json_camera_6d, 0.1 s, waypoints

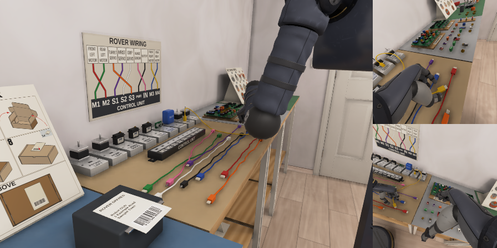R 491 -264 1220, -21 98 -4, -84 -16 53, 96, tips 15 -12 123, 21 106 124, 4 106 125, -13 107 122, -28 104 102. L 302 11 1116, 31 89 34, 31 25 -92, 15, tips 15 -26 124, 15 -69 126, 6 -43 74, -10 -41 66, -21 -39 59. Base. Camera 335, 2 -97 -25
{"right": {"position": [0.491, -0.264, 1.220], "rotation": [-0.508, -0.139, -0.850, -0.836, -0.157, 0.525], "gripper": 0.096, "thumb": [0.015, -0.012, 0.123], "index": [0.021, 0.106, 0.124], "middle": [0.004, 0.106, 0.125], "ring": [-0.013, 0.107, 0.122], "little": [-0.028, 0.104, 0.102]}, "left": {"position": [0.302, 0.011, 1.116], "rotation": [0.897, -0.394, 0.199, 0.312, 0.247, -0.917], "gripper": 0.015, "thumb": [0.015, -0.026, 0.124], "index": [0.015, -0.069, 0.126], "middle": [0.006, -0.043, 0.074], "ring": [-0.010, -0.041, 0.066], "little": [-0.021, -0.039, 0.059]}, "base": [0.000, 0.000, 0.000]}

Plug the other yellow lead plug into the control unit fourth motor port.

{"right": {"position": [0.490, -0.264, 1.220], "rotation": [-0.517, -0.137, -0.845, -0.831, -0.156, 0.534], "gripper": 0.096, "thumb": [0.015, -0.012, 0.123], "index": [0.021, 0.106, 0.124], "middle": [0.004, 0.106, 0.125], "ring": [-0.013, 0.107, 0.122], "little": [-0.028, 0.104, 0.102]}, "left": {"position": [0.303, 0.026, 1.122], "rotation": [0.774, -0.620, 0.127, 0.347, 0.247, -0.905], "gripper": 0.016, "thumb": [0.015, -0.026, 0.124], "index": [0.015, -0.069, 0.125], "middle": [0.006, -0.043, 0.074], "ring": [-0.010, -0.041, 0.066], "little": [-0.022, -0.040, 0.059]}, "base": [0.000, 0.000, 0.001]}
